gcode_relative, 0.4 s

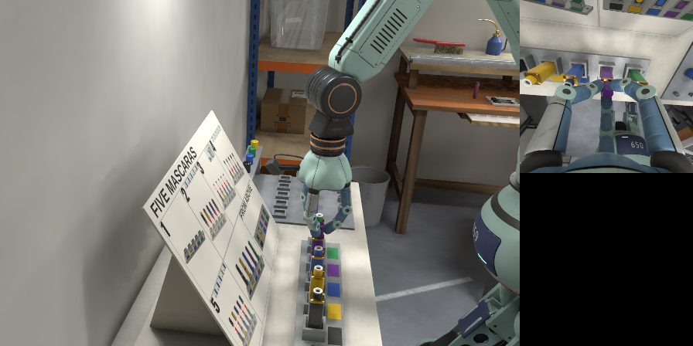R 411 159 97, 0 -1 -100, -40 -92 1, 13, tips 0 -13 146, 13 7 146, -13 7 146. Base. Camera 430 977 559, 10 -91 -41, -99 -13 4

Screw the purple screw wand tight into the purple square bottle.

G91 G1 X-0.3 Y0.4 Z-0.4 A0.0 B-0.4 C-18.6 S0.2
M100 (thumb) 0.0 -12.4 6.5
M100 (index) 16.3 7.9 9.5
M100 (middle) -14.4 8.7 9.0
